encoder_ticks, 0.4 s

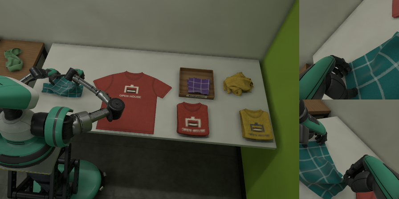R joints 68 49 -64 119 44 -79 54, 507 -109 912, 0 1 -100, 98 18 0, 0, tips 15 44 124, 22 53 126, 4 49 125, -13 47 121, -28 49 109. L joints 49 30 -51 98 30 -71 34, 568 76 816, 1 0 -100, -96 27 -1, 44, tips 15 -19 124, 21 -80 125, 4 -76 125, -13 -76 122, -28 -79 110. Torso joints 229. Base. Camera -512 -664 2262, 57 4 -82, 10 -99 2
2822,2600,1320,3403,2553,1150,2662,0,15,44,124,22,53,126,4,49,125,-13,47,121,-28,49,109,2608,2390,1472,3161,2386,1244,2432,44,15,-19,124,21,-80,125,4,-76,125,-13,-76,122,-28,-79,110,229,0,0,2048

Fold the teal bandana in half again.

2821,2600,1320,3403,2553,1151,2662,0,20,80,102,19,29,114,5,37,118,-13,47,121,-28,50,109,2618,2386,1474,3153,2401,1239,2418,51,15,-14,124,21,-80,125,4,-79,125,-12,-80,122,-28,-82,109,229,0,0,2048
